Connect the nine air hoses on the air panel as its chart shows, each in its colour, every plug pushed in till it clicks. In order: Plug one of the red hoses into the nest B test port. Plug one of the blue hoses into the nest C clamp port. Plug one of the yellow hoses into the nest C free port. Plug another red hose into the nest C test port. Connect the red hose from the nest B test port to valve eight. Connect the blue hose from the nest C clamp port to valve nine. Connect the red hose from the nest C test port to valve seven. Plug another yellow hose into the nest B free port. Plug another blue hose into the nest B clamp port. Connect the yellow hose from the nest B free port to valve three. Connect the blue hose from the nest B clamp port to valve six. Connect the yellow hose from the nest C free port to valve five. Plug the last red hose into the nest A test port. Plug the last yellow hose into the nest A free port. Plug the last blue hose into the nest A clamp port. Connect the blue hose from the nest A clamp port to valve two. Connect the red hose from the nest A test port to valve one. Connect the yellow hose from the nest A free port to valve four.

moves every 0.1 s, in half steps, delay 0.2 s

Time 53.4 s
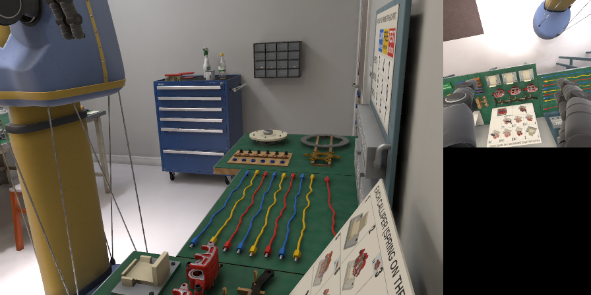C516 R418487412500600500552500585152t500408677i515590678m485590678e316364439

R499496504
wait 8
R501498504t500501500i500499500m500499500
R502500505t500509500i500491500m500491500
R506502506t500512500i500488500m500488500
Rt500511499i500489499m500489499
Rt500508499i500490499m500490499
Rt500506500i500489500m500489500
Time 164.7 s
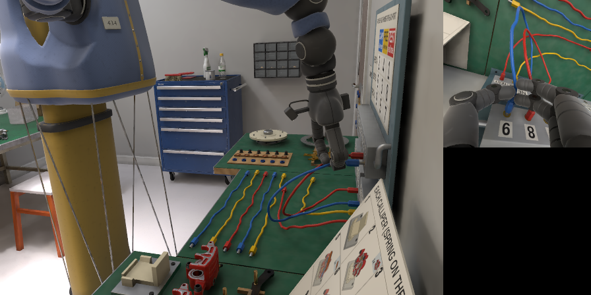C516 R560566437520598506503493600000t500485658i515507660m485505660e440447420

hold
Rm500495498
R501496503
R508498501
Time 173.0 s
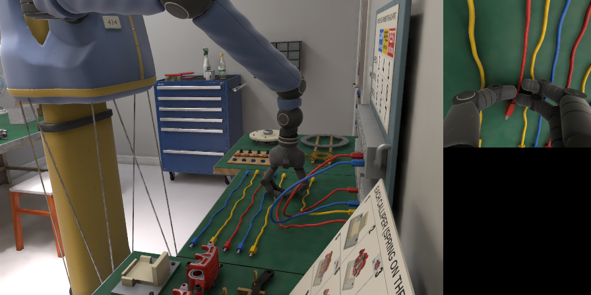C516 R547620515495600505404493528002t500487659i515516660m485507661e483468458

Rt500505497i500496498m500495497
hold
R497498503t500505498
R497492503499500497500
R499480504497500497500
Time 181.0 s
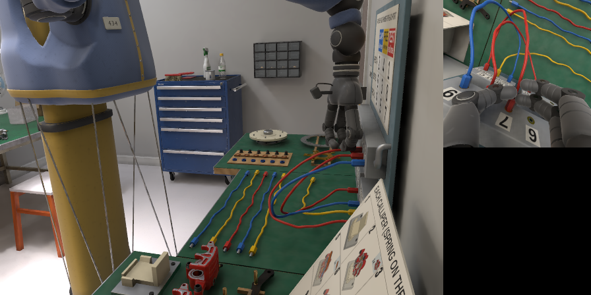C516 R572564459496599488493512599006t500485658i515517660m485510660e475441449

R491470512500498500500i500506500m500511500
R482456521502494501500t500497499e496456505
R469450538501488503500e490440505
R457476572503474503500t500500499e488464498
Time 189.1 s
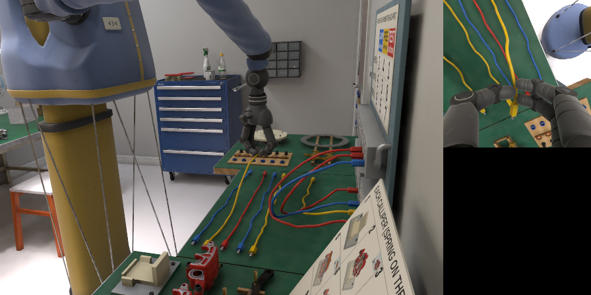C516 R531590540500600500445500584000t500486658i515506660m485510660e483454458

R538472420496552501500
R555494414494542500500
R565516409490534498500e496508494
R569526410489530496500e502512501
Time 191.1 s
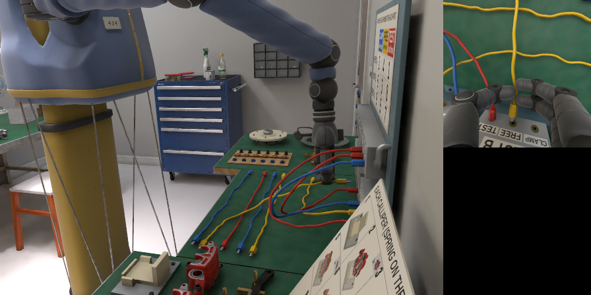C516 R571597485502599484524515596000t500487658i515506661m485510660e483463457

hold
R503498503501498503500e510498514
R506496502504496506500e517500519
R508496501504496508500
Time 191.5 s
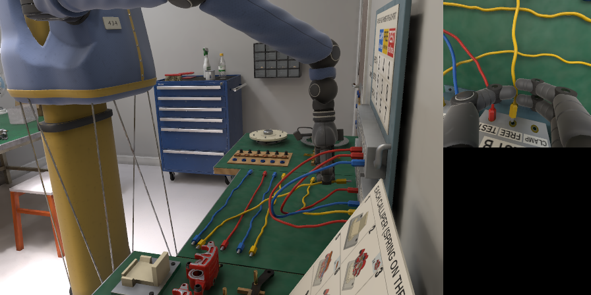C516 R571598486501599485523515596000t500487658i515506661m485510660e483462458

R506498500504498508500
R509496499501498504500
R508498501
R506498502
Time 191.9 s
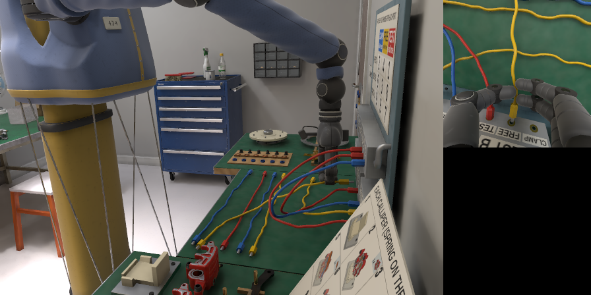C516 R573597485497599487521514597000t500487658i515506661m485510660e486462461

R506496500500500500500
R507496498
R506496500
hold
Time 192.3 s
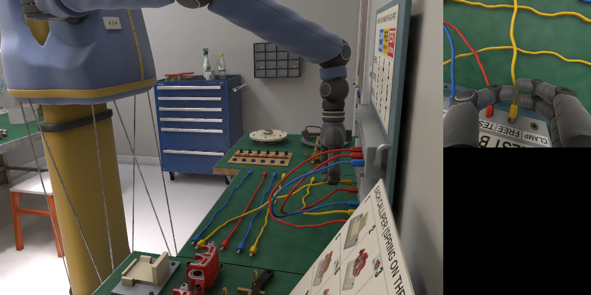C516 R575597485496599487520514597000t500487658i515506661m485510660e487463463

hold
hold
R495496502
R488496504
R489498502
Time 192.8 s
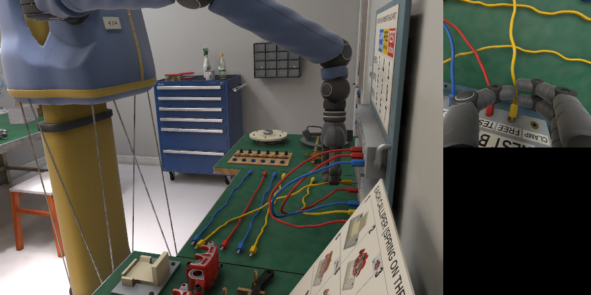C516 R575598485496599487520514597000t500487658i515506661m485510660e487463463

R496500501m500496499
hold
R501498503
R504496501i500494497m500497498
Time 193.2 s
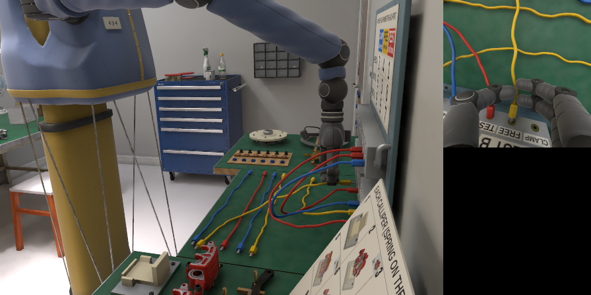C516 R574598485497599487520514597000t500487658i515506661m485509660e486463462

R504496499
R504496499
R504498501
hold
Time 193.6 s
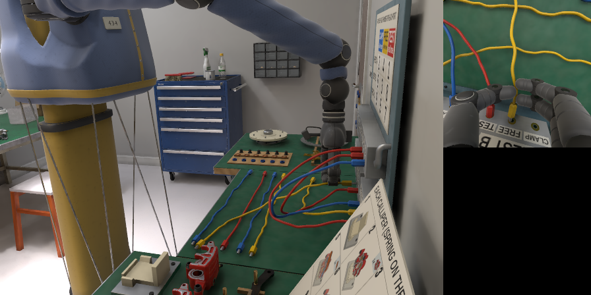C516 R575598484496599487520514597000t500487658i515506661m485509660e487463462

hold
R502496501
hold
R499496502
R495496502
R490496505
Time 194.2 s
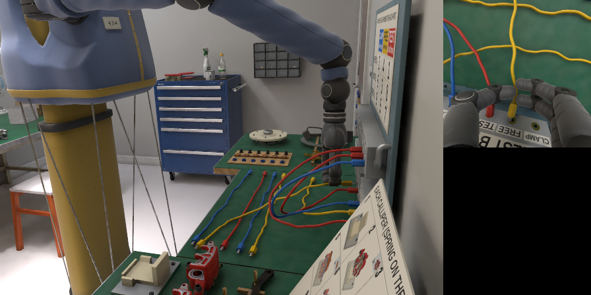C516 R575598484496599487520514597000t500487658i515506661m485509660e487463463

R490498509
R498500512
hold
R503498503
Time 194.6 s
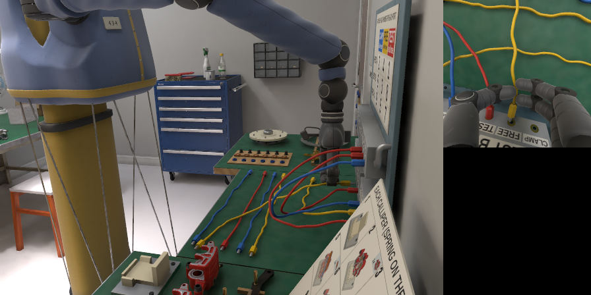C516 R574598485497599487521514597000t500487658i515506661m485509660e486463462

R503496499
R504496499
R504496501
R504498501
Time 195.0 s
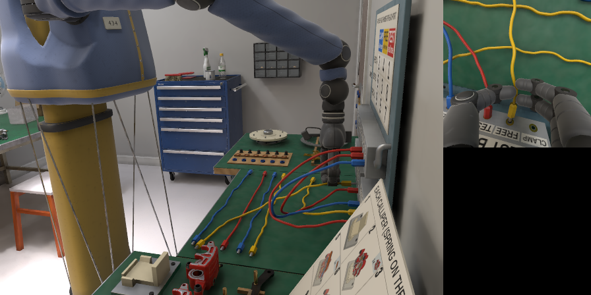C516 R575598485496599487520514597000t500487658i515506661m485509660e487464463

hold
R501496503
hold
R499496502
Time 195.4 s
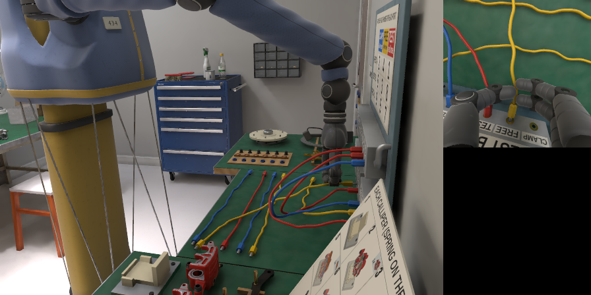C516 R575599485496599487520514597000t500487658i515506661m485509660e487464463

hold
hold
R509496499
R518496498
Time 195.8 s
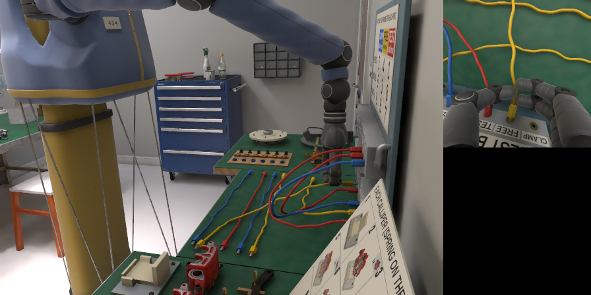C516 R575598485496599487520514597000t500487658i515506661m485509660e487464463

R523496496
R525494494t500505498
R526494493
R528494493
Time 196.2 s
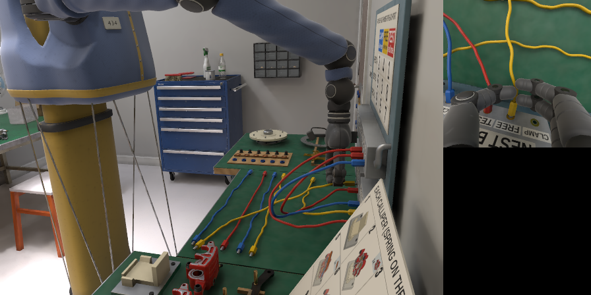C516 R579598484496599487520514597000t500488658i515506661m485509659e489465466

R526496493m500496499
R518496496
R517494495
Rt500503498
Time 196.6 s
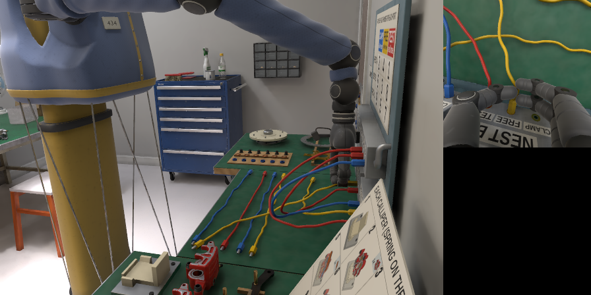C516 R581599484496599487520514597000t500489658i515506662m485508659e490466469

Ri500493496
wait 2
R508492496
R503492499
R498494499
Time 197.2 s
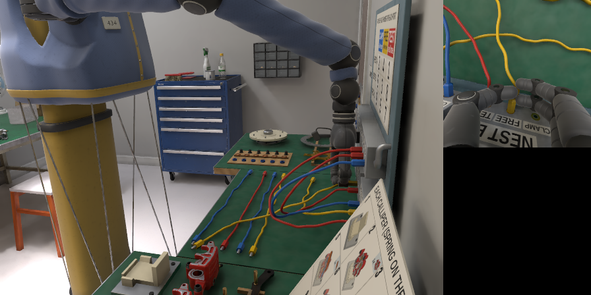C516 R581599484497599487520514597000t500489658i515506662m485508659e490466468

R496494501t500504498
R494494504
R492494504
R492494505
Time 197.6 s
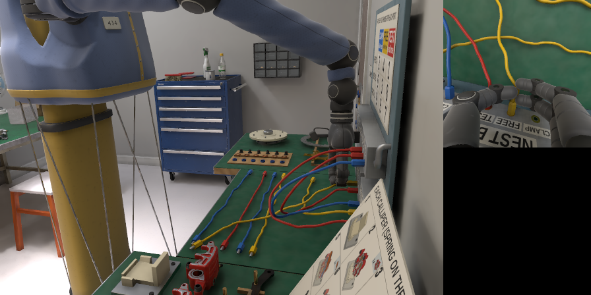C516 R580599484497599487520514597000t500489658i515506662m485508659e489465466

R492496505
hold
hold
hold
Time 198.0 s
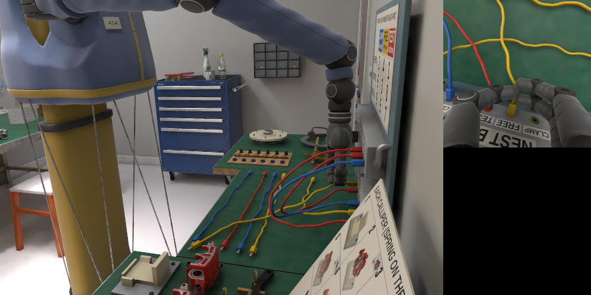C516 R579598484497599487520514597000t500489658i515506662m485508660e489465465

R499494504t500502498i500496496m500499498
R501492503t500494500i500506498m500507500
R501488504t500485502i500518499m500516501
R498482506t500483501i500521500m500518501
R495476507i500516500
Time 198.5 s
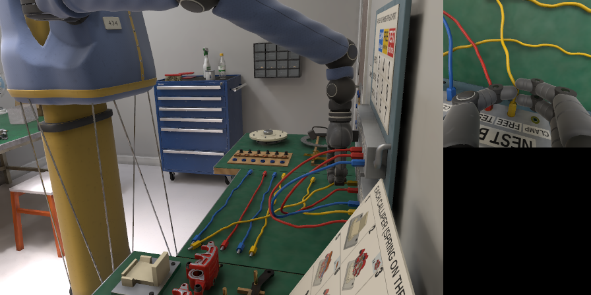C516 R579598484496599487520514597002t500486658i515508660m485512659e489464465

R490470509
R483460517500496500500t500498500
R473454526501486503500
R463468548505466504500
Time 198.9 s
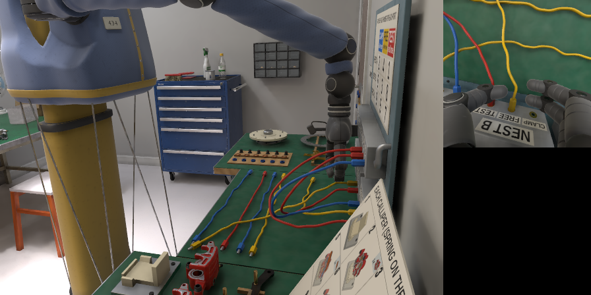C516 R577592486497599487520514597034t500471659i515527660m485527660e487460463

R457490572506448506500e499480497
R451512587506440506500e505490508
R451520593507440505500e505500508
R448530596509440505500e507506509
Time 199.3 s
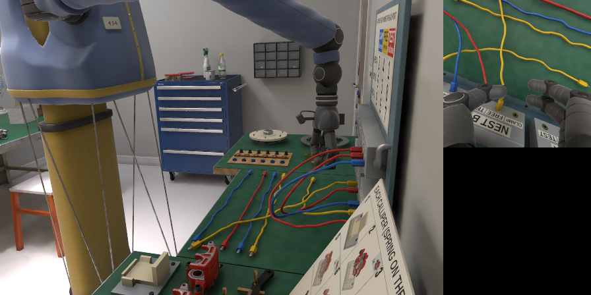C516 R570588497498599489491511599035t500470659i515528660m485528660e486455461

R448530596509438505500
R448530596508438503500
R448532596508440503500
R447532598508440503500
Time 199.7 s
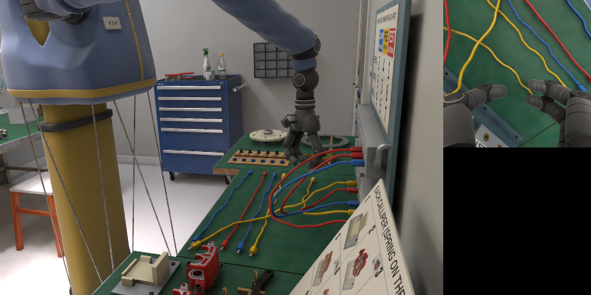C516 R559595517498600493448505585035t500470659i515528660m485528660e488455464

R449530599508440501500e519508528
R451528593506442500500
R455526584506446500500
R464520564506460500500
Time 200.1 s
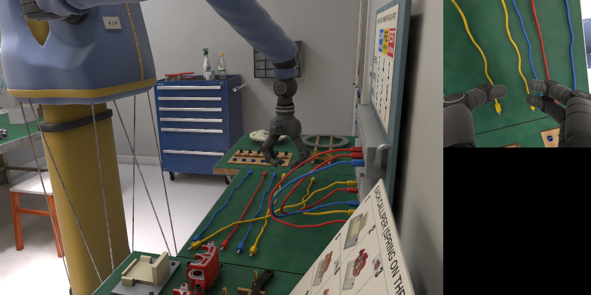C516 R548602537499600497416501554035t500470659i515528660m485528660e492456471

R477510539504476499500
R489504519502488501500
hold
hold
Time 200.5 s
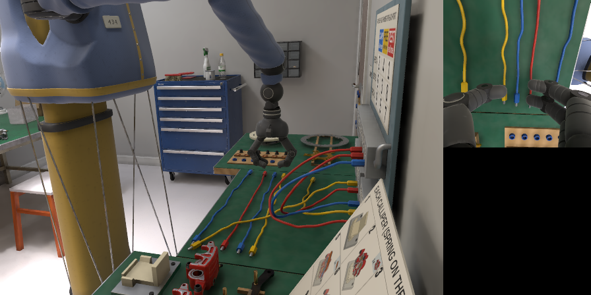C516 R541606549500600500405500530035t500470659i515528660m485528660e494458474

hold
R501506504501502498500t500506500i500496500m500495500
R502514505t500507500i500490500
R502524505503502499500i500494500m500495500
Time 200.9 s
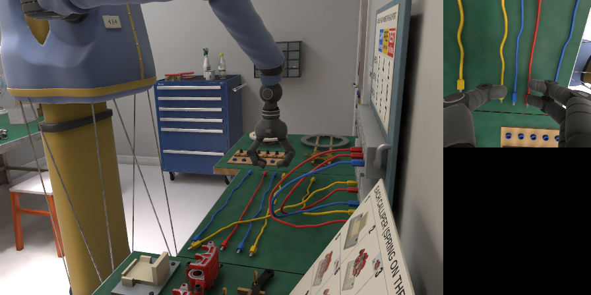C516 R541606549499600500404499530035t500471659i515528660m485528660e494459474

R504530506503504499500i500495500m500494500
R504536506503504497500t500502500i500496500m500495500
R504536508503502497500t500502500i500497500m500496500e498530499
R502530505t500503500e499524502
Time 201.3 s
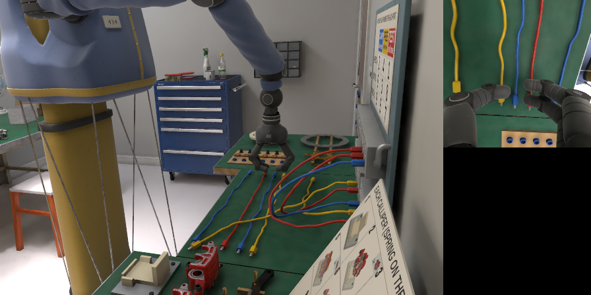C516 R542612550500600502405500532021t500477659i515520660m485521661e494465474

R501524504t500501499i500499499m500498499e499522502
R499518502t500504497i500496498m500495498e499518502
R497514503t500501499i500499500m500498499e498514499
Rt500503499i500497499m500497499e501506503
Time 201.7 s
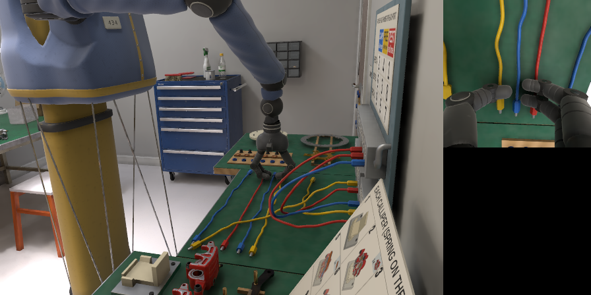C516 R543619550501600503405500532015t500480658i515517660m485517660e494469475

Rt500501502i500502501m500502501
Rm500503501
hold
Ri500503502
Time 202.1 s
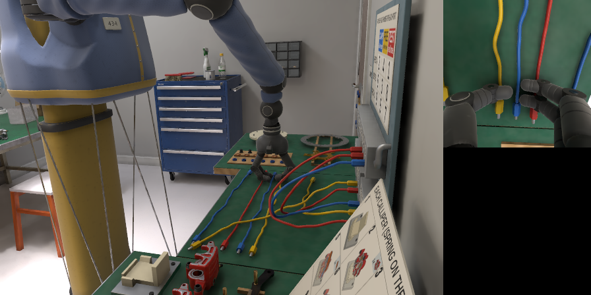C516 R543620550502600503405501532012t500481658i515516659m485516659e494469475

Rm500502501
Rt500505500i500497501m500497501
Ri500495500m500496500
R497504503t500501500i500495500m500495500
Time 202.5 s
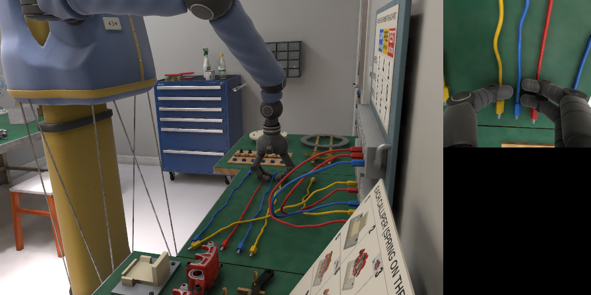C516 R543620550502600503405501532013t500482659i515517660m485517660e494469475

Rt500499500i500494500m500494500
Ri500495500
Rt500499500i500494500m500494500
Ri500494499m500494499
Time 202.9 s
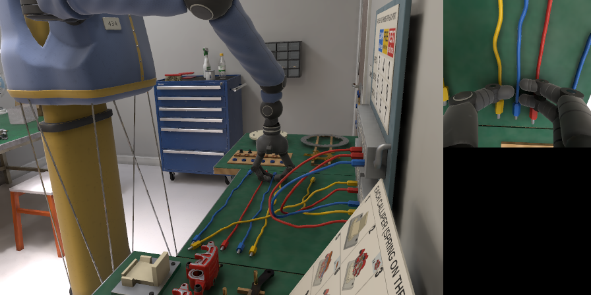C516 R543620550502600503405501532008t500483659i515513661m485513661e494469475

Ri500494499m500494499
Ri500494499m500494499
Ri500494499
Rt500502500i500499499m500499499
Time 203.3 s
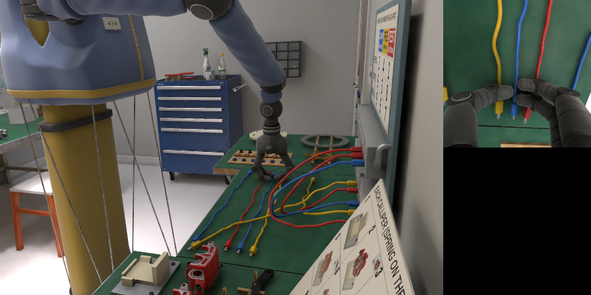C516 R542620550501600503405500532004t500482659i515509661m485508661e494469475

Rt500504498i500497498m500498498
Rt500506498i500496498m500496498
R499504502t500506497i500494497m500495497
hold
